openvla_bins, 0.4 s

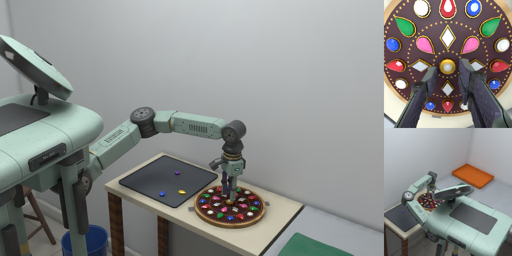R 140 238 1571, -2 92 40, -33 -38 86, 34. Base. Camera 913, 2 -91 -41

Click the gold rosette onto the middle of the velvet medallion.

106 100 107 128 128 128 184 128 128 128
